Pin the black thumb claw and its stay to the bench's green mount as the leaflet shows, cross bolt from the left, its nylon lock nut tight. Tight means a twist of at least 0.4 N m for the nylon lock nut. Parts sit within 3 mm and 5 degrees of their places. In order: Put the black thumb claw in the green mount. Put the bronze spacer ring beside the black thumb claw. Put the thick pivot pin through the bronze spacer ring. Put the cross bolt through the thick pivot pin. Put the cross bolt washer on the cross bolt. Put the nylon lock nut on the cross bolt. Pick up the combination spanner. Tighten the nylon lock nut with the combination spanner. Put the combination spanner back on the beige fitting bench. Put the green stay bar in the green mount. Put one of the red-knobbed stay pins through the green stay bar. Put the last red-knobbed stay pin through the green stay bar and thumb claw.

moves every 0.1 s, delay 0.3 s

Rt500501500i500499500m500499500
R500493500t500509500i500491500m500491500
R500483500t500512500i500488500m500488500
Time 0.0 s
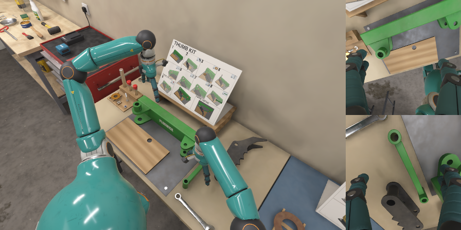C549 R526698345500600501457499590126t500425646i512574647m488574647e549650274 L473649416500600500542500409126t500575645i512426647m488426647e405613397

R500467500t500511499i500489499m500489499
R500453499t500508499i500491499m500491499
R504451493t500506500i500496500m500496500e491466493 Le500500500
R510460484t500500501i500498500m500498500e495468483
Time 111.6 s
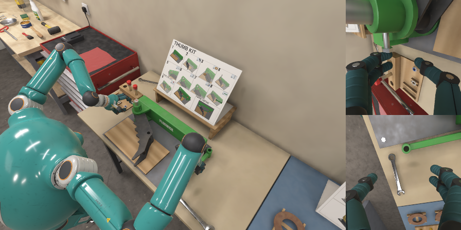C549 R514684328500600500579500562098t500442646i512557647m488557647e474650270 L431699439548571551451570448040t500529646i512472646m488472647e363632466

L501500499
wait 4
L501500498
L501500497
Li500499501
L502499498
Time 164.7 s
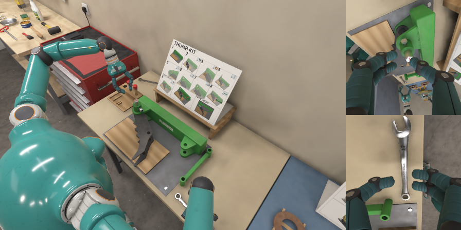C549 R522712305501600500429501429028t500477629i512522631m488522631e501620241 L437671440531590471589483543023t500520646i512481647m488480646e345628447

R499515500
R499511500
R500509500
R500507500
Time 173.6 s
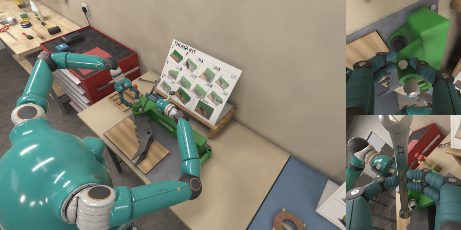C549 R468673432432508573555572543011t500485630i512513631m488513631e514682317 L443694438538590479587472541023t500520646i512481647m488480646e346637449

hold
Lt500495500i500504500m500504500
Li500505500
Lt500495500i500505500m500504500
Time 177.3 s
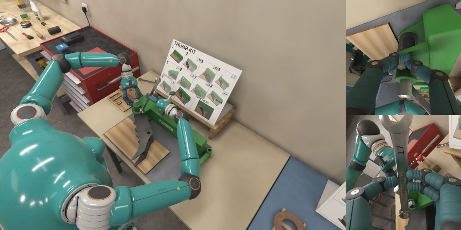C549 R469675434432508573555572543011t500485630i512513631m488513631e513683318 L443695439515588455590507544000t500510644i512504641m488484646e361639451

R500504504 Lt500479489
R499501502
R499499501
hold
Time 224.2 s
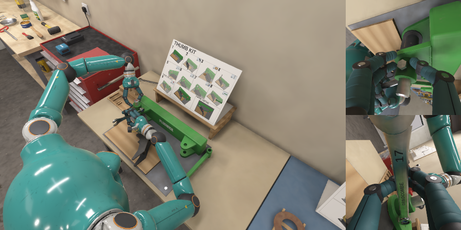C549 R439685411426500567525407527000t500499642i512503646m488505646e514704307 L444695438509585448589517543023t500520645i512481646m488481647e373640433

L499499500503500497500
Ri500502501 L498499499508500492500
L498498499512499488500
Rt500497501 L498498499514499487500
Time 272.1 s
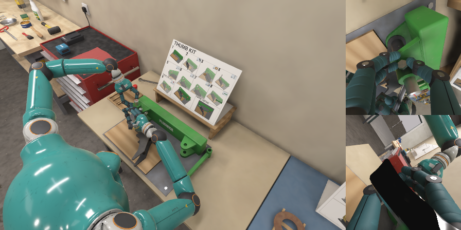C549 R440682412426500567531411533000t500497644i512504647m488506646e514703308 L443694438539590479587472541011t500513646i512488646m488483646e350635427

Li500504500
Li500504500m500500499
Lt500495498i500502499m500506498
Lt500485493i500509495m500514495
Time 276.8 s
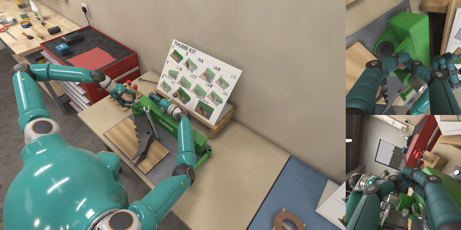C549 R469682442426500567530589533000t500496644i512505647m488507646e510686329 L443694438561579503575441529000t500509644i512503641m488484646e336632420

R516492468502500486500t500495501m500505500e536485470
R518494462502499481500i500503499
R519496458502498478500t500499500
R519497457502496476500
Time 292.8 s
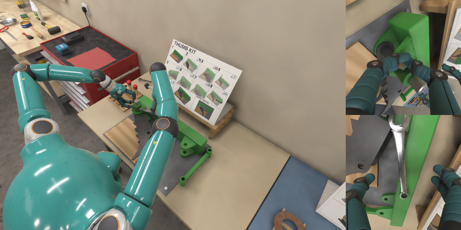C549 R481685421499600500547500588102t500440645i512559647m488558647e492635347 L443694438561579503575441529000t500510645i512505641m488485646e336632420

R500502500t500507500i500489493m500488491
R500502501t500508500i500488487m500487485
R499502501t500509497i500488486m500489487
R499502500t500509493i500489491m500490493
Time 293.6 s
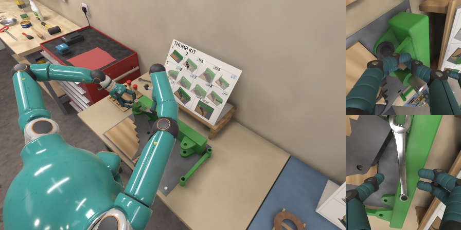C549 R480687421499600500546500589053t500459641i512529631m488528631e492636348 L443694438561579503575441529000t500510645i512505641m488485646e336632420

R499502501500500500500t500506498
R500502501t500505500
R500502500t500505500
R499502500t500503500
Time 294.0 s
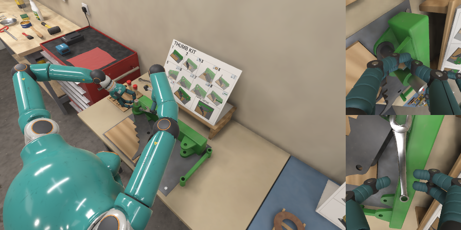C549 R480688421500600500546500589034t500472630i512523631m488522631e492636348 L443694438561579503575441529000t500510645i512505641m488485646e336632420

R499502500
R499502500500499500500
R500502501
R500502501
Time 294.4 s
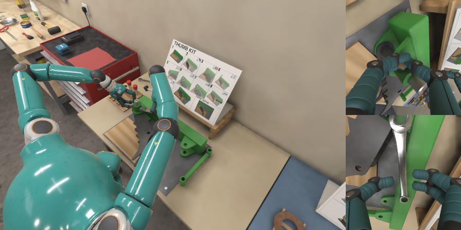C549 R480688421500600500546500589029t500477629i512522631m488522631e493636348 L443694438561579503575441529000t500510645i512505641m488485646e336632420

R499502500
R499502500
R499502500
R499502500
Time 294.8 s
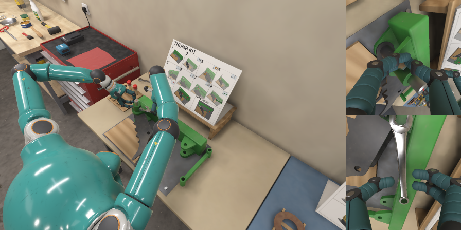C549 R480689421500600500545500589028t500477629i512522631m488522631e493637348 L443694438561579503575441529000t500510645i512505641m488485646e336632420

hold
R500501501
hold
R500501500
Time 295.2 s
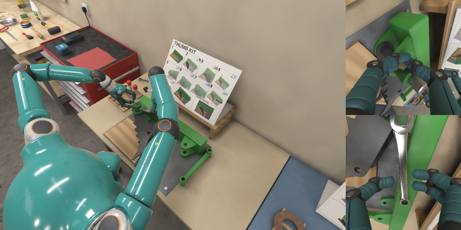C549 R480690421500600500545500589028t500477629i512522631m488522631e493637348 L443694438561579503575441529000t500510645i512505641m488485646e336632420

hold
hold
hold
R500503501
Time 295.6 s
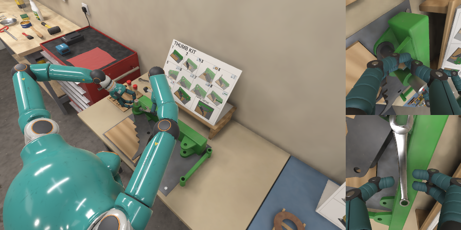C549 R480690421500600500545500589028t500477629i512522631m488522631e493637348 L443694438561579503575441529000t500510645i512505641m488485646e336632420

R500506500
R499510500
R500512500e501502500
R500512500e501503500
R500510501e501504500
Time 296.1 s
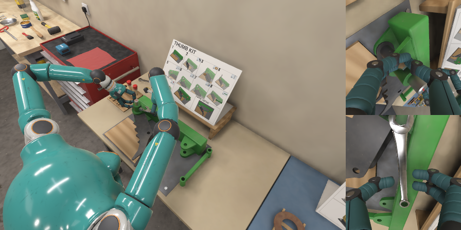C549 R480692421500600500545500589028t500477629i512522631m488522631e493639348 L443694438561579503575441529000t500510645i512505641m488485646e336632420

R499510500
R500508500
R500505501
R500504501
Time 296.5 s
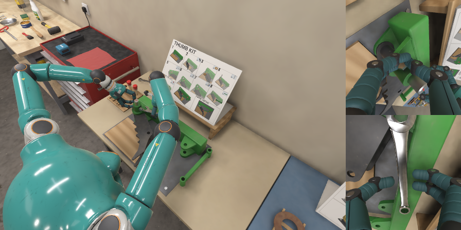C549 R480697421500600500545500589028t500477629i512522631m488522631e494640348 L443694438561579503575441529000t500510645i512505641m488485646e336632420

hold
Lt500478488m500526487
hold
hold
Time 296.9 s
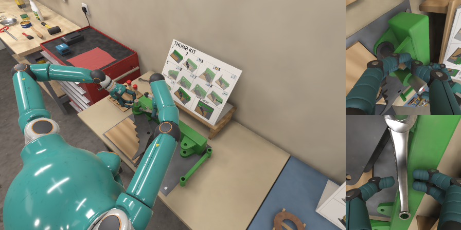C549 R480699421500600500545500589028t500477629i512522631m488522631e494641348 L443694438561579503575441529000t500510645i512505641m488485646e336632420

Rt500504500i500495500m500495500
hold
R500500500t500504500i500495500m500495500
Rt500503500i500495500m500495500
Rt500503500i500495500m500495500
Rt500503500i500495500m500495500
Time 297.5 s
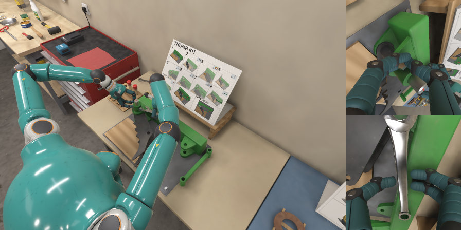C549 R480699421500600500545500589020t500480629i512518631m488518631e494641348 L443694438561579503575441529000t500510645i512505641m488485646e336632420

Rt500501500i500495500m500495500
Rt500500499i500499499m500499499
Rt500502498i500498498m500498498
Rt500503498
Rt500504499i500497499m500497499
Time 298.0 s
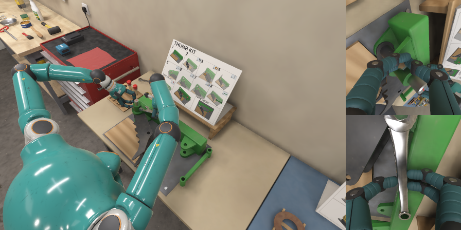C549 R480699421500600500545500589014t500482630i512513631m488513631e494641348 L443694438561579503575441529000t500510645i512505641m488485646e336632420

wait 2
R501500500 Lt500481491i500505497m500523490
R502500500 Lt500484492i500504498m500521491
R504499500 Lt500485494i500502499m500520492
R506498499i500497499m500497499 Lt500487494m500519492
R507496499t500504498 Li500501499
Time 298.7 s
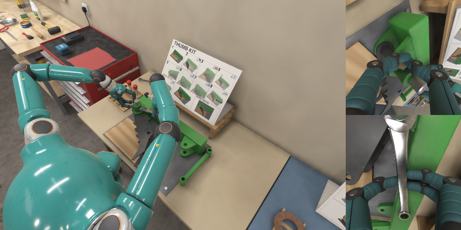C549 R480699421499600500545500589012t500483629i512513631m488512631e494641347 L443694438561579503575441529000t500510645i512505642m488485646e336632420

R507494499t500505498i500496499m500496499 Lt500488494
R507490497 Lt500488495i500501499m500518493
R507487496t500506497i500495498m500495498
R507485496501501503500 L500500501499500501500t500489495
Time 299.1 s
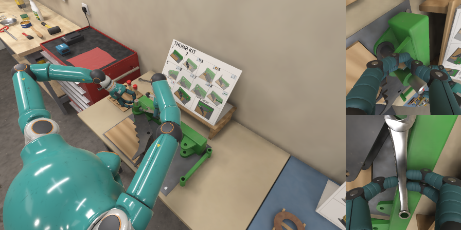C549 R482698420500600500545500589012t500483630i512512631m488512631e496640347 L443694438561579503575441529000t500510645i512503642m488484646e336632420

R505484496503502507500t500508496i500494497m500494497 L500500501498500502500
R503484497506505513500 L501500501496500504500m500517493
R500484498507507518500t500509495i500493496m500493496 L501500501495500505500i500501500
R499484498508508521500 L501500501495500505500
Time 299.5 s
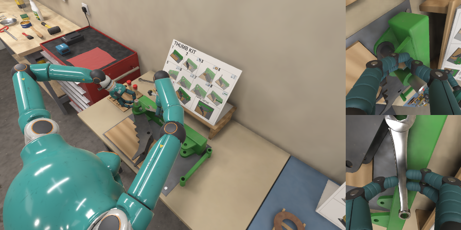C549 R485692419496600502546500589011t500483630i512512631m488512631e501638344 L443694438560580502576442530000t500511645i512503642m488485646e337632421

R498484498508508522500 L500500501496500503500
R498484498507508523500t500510494i500492496m500492496e526512480
R497484498507507523500e523514481
R497484498506507523500e520518482 L500500500
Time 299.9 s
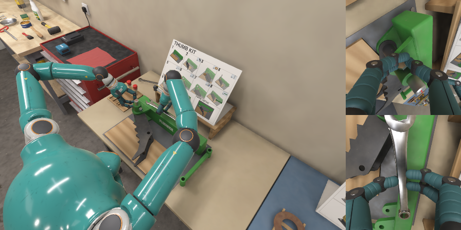C549 R485685418470594514555504584011t500484630i512512631m488512631e515641335 L443694438555583497579449534000t500511645i512503643m488485646e339633422

R498485499505507523500e517521483
R498487501505508523500e514522485
R496491504504510522500
R494496509503513520500
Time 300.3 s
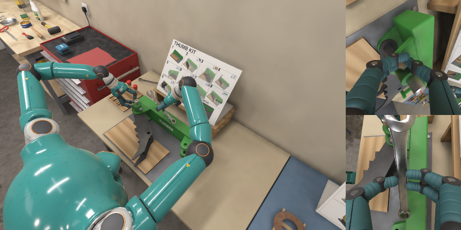C549 R483677417443577527560517578011t500484631i512512631m488512631e524648328 L443694438555583496579450534000t500511645i512503643m488485646e340633423

R493502512501515519500
R493504514500516519500
R493505514500516520500
R493505514500515520500t500511493i500491495
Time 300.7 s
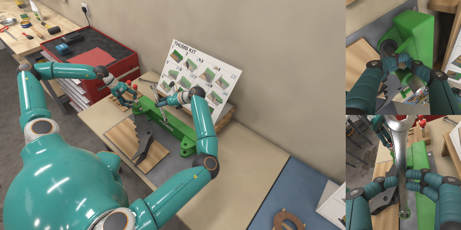C549 R481674420428554542565533569011t500484630i512512631m488512631e527659322 L443694438555584496579450534000t500511645i512503643m488485646e340633423

R492505515500514521500
R491505515500513521500
R492505514500511521500
R492504514500509518500
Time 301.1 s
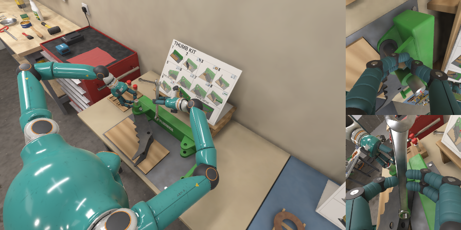C549 R478675427426532559566554553011t500484630i512512631m488512631e527671319 L443694438555584496579450534000t500511645i512503643m488485646e340633423

R492506513500507514500
R491504510501504508500
R491505508
R493504507
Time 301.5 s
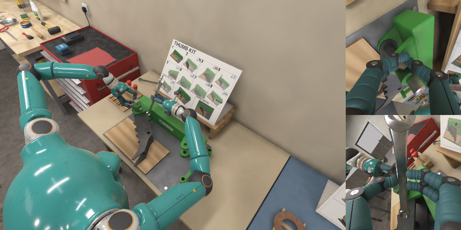C549 R474676434430511570555572543011t500484630i512512631m488512631e522682319 L443694438555584496579450534000t500511645i512503643m488485646e340633423

R495503505
hold
hold
hold
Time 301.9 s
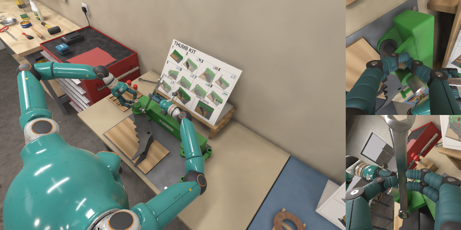C549 R471678437431508572552574542011t500484630i512512631m488512631e519684321 L443694438555584496579450534000t500511645i512503643m488485646e340633423

hold
R499500500501499502500
R499501500502498504500
R499502501503498505500
R499501501504498505500
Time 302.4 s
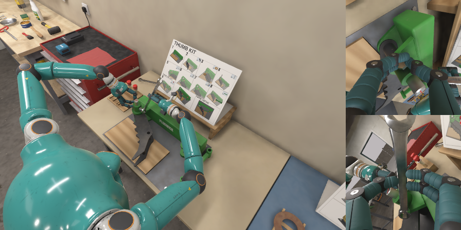C549 R470678437430506572551574543011t500484630i512512631m488512631e518685322 L443694438555583496579450534000t500511645i512503643m488485646e340633423

R498501501503498503500
hold
R499500501
hold
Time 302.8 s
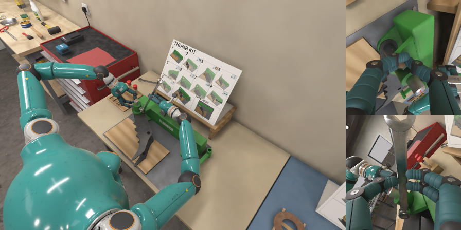C549 R470679438428499569545576548011t500484630i512512631m488512631e514689323 L443694438555584496579450534000t500511645i512503643m488485646e340633423

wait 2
R500499501
R499499501
R498499501
R499500501 L500500500501500500500
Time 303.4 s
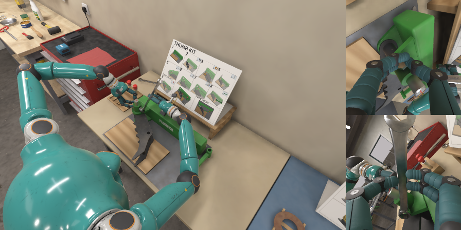C549 R469679438428499569545575548011t500484630i512512631m488512631e513689323 L443694438555583496579450534000t500511645i512503643m488485646e340633423

R499500502 L500501500504500497500
L499501500506500494500
R498500501 L499500500506500495500
L500500501503500497500
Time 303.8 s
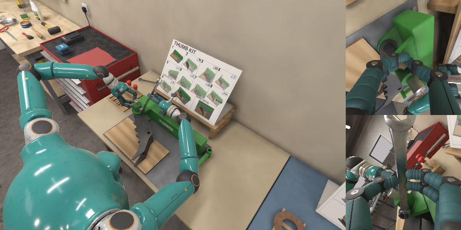C549 R469679438428499569545575548011t500484630i512512631m488512631e513689324 L443694438555583497579449533000t500511645i512503643m488484646e339633422

R499500501 L500500501498500502500
R499500501 L500500502493500506500
L501500502490500509500
R500500501 L501500501490500510500e518500509
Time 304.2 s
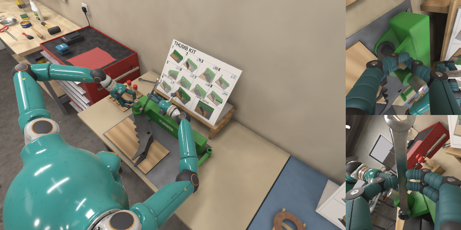C549 R469679439428499569545575548011t500484630i512512631m488512631e513689324 L443694438560580502576442530000t500511645i512503643m488485646e337633421

Re502497500 L501500501493500507500
R500499501
L499501500503500497500
L499500500508500493500
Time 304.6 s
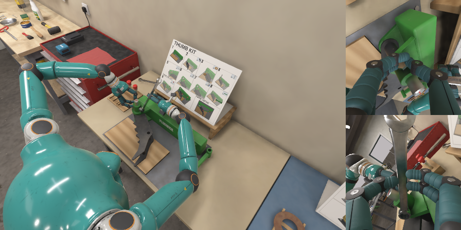C549 R468679439428499569545575548011t500484630i512512631m488512631e513688324 L443694438549586491582457537000t500511645i512503643m488485646e343633424

L499500500510500491500
R500500500 L499500500510500491500
R500500500 L499500500507500493500
L500500501502500498500
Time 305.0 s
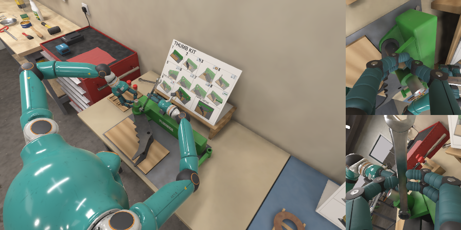C549 R468679439428499569545575548011t500484630i512512631m488512631e513688324 L443694438554584496580450534000t500511645i512503643m488485646e339632422

L500500501496500503500
L501500502493500507500
L501500501495500505500
L500500501498500502500
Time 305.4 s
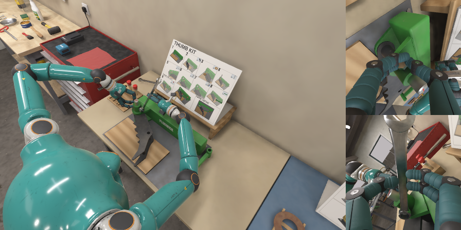C549 R468679439428499569545575548011t500484630i512512631m488512631e513688324 L443694438559581501576443531000t500511645i512503643m488485646e338632421

hold
hold
R499500501t500513491m500491495
R499500501500501500500i500490495m500490495
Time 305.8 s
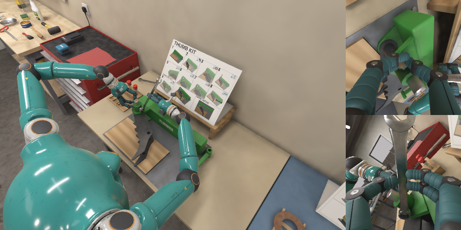C549 R468679439428499569545575548011t500484630i512512631m488512631e513688324 L443694438554584496580450534000t500511645i512503643m488485646e340633423

R498499501 Lt500488495m500516494
R498500501t500514491
R498500502i500489494
R498500502
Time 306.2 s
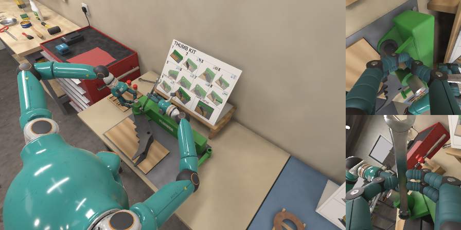C549 R468679439429499570545575548011t500484630i512512632m488512632e513688324 L443694438554584496580450534000t500511645i512503643m488485646e340633423

R498500502
hold
R499500502
R499500501
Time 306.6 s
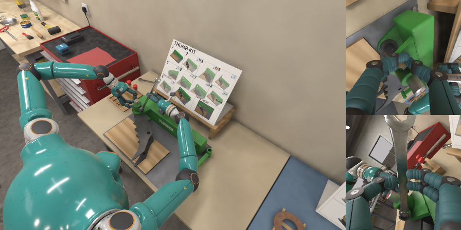C549 R467679440428499570545575548011t500484630i512512632m488512632e513688325 L443694438554584496580450534000t500511645i512503643m488484646e340633423

hold
hold
Lt500491496i500501499m500512496
Lt500497499i500501500m500504499
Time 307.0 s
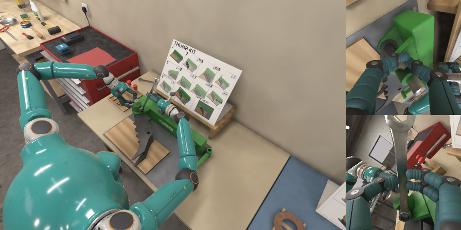C549 R467679440428499570545575548011t500484630i512512632m488512631e512688325 L443694438554584496580450534000t500511646i512503643m488484647e340633423

Lt500501500i500499500m500499500
Lt500502500i500498500m500498500
Lt500503500i500496500m500497500
Lt500504500i500495501m500496500
Lt500509500i500482503m500491500
Li500481503m500494500
Li500484503m500498500
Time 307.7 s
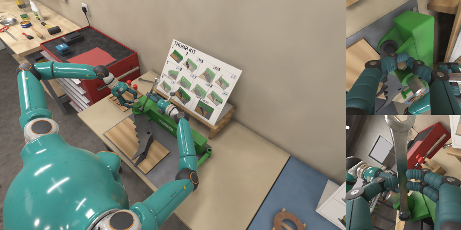C549 R467679440428499570545575548011t500484630i512512632m488512632e512688325 L443694438554584496580450534007t500515646i512500643m488481647e340633423

Lm500503500
L501500499499500501500i500496501
L501500500495500504500i500498500
L501500501491500508500
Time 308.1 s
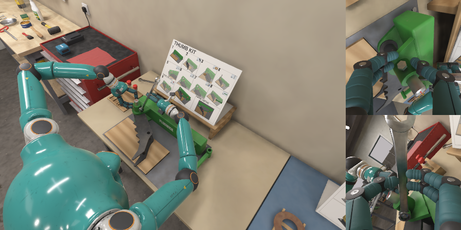C549 R467679440428499570545575548011t500484630i512512632m488512632e512688325 L443694438554584496580450534026t500522646i512481646m488476647e340633423

R498498499503500497500 L501500501490500509500i500499500
R496495497506500494500 L501499501491500508500
R495492494510501491500 L501499500495500505500
R493491492513500488500 L500500500
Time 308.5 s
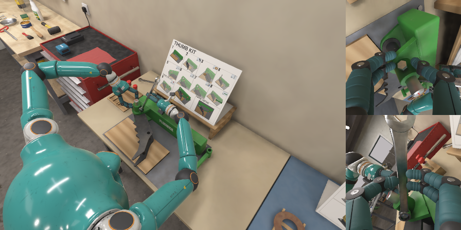C549 R467679440428499570546574549011t500484630i512512632m488512632e512688325 L443695438546588487584462539027t500522646i512479646m488478647e345634425

R491491491515500486500
R490491490515500486500
R491493490515499486500
R490494490515499486500
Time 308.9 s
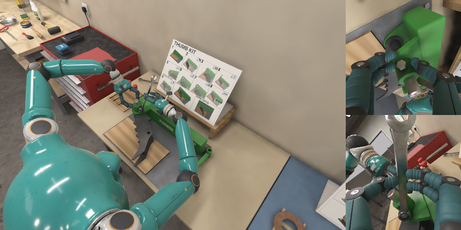C549 R464675437429498570558555560011t500484630i512512632m488512632e514689323 L443694438542589483585467540027t500522646i512479646m488478647e348635427

R489495489515500486500
R489496489515500486500t500513491i500488492e505502494
R490498489514499486500e504502494
R490499489514499487500e501505495
